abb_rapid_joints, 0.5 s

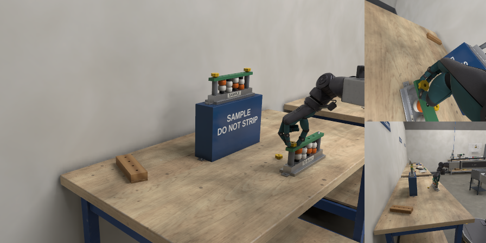R joints 17 87 107 35 -75 -74, 664 -79 117, -1 0 -100, 63 78 -1, 20, tips 13 29 121, 24 63 122, 6 66 122, -8 30 75, -17 31 66. Torso joints 697. Base. Camera -78 921 526, 79 -55 -27, -58 -82 0
MoveAbsJ [17.3,87.2,106.8,34.9,-75.4,-73.9], vmax, fine, tool0;
g_MoveTo 20.2;
Set_thumb [12.8,29.5,120.9];
Set_index [24.0,63.0,122.2];
Set_middle [5.9,66.4,122.2];
Set_ring [-8.2,30.2,74.6];
Set_little [-16.7,30.9,65.6];
Set_torso [697.0];
Set_base [0.0,0.0,0.0];

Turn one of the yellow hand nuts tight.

MoveAbsJ [8.4,86.9,31.4,-0.9,-49.9,1.2], vmax, fine, tool0;
g_MoveTo 5.4;
Set_thumb [19.4,56.3,110.1];
Set_index [21.4,49.6,118.2];
Set_middle [5.6,51.1,116.0];
Set_ring [-8.0,28.2,67.3];
Set_little [-16.2,29.9,59.3];
Set_base [0.0,-0.1,0.0];
